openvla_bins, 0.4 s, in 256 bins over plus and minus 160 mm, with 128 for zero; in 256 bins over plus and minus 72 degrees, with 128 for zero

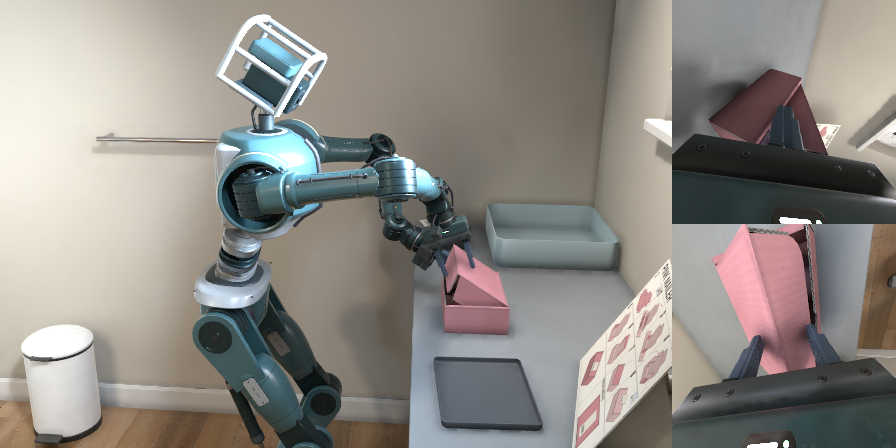R 306 108 1854, 34 90 26, -93 30 19, 60. L 332 114 1979, 82 51 -27, 34 -81 -48, 0. Base. Camera 1599, 0 -95 -31

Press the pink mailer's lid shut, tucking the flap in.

127 142 133 129 125 137 139 128 128 128 128 128 128 0 128 128 128
